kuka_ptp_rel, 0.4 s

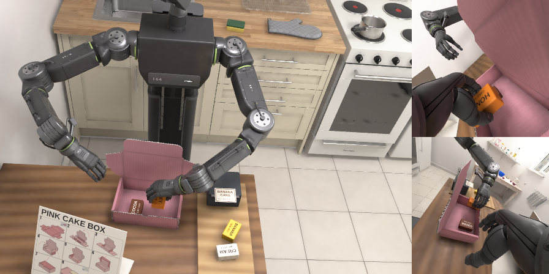R joints 63 63 -60 96 108 -72 -35, 493 -251 1023, -16 7 -98, 42 91 0, 60, tips 12 3 105, 17 75 105, 3 75 105, -10 76 102, -23 78 91. L joints 71 21 -86 70 119 -56 -65, 524 -30 930, -8 -18 -98, 13 97 -19, 40, tips 13 -12 104, 18 -64 105, 3 -64 105, -11 -65 102, -23 -65 92. Torso joints 770. Base. Camera 1398 -13 2148, -69 9 -72, 2 99 10

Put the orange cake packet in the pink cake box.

R: PTP_REL {A1 -0.08, A2 0.00, A3 -0.03, A4 0.00, A5 -0.03, A6 0.09, A7 -0.05}
R: GRIP(59.6)
L: PTP_REL {A1 -6.24, A2 -4.53, A3 -0.54, A4 -10.24, A5 0.97, A6 1.39, A7 -9.50}
L: GRIP(24.6)
